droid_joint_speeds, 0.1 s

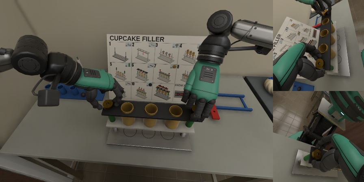R joints 97 39 -92 98 126 -102 -108, 372 -115 992, -1 0 -100, -98 17 1, 35, tips 15 22 124, 23 72 126, 7 72 125, -10 40 66, -22 39 60. L joints 82 85 -77 142 89 -53 1, 344 154 992, 0 -1 -100, -55 83 -1, 35, tips 15 -22 124, 24 -72 125, 7 -72 125, -10 -40 66, -21 -39 59. Torso joints 270. Base. Head 11 43. Camera 123 15 1322, 65 14 -75, 19 -98 -2

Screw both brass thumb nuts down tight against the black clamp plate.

[0.00, 0.00, 0.00, 0.00, 0.00, 0.00, 0.00, 0.70, 0.004, 0.049, 0.000, 0.000, -0.030, 0.000, 0.000, -0.051, 0.000, 0.000, 0.000, 0.000, 0.000, 0.000, 0.000, 0.00, 0.00, 0.00, 0.00, 0.00, 0.00, 0.00, 0.69, -0.001, -0.037, -0.001, 0.000, 0.050, 0.000, 0.000, 0.041, 0.000, 0.000, 0.000, 0.000, 0.000, 0.000, 0.000, 0.000, 0.000, 0.000, 0.00, 0.00, 0.00]
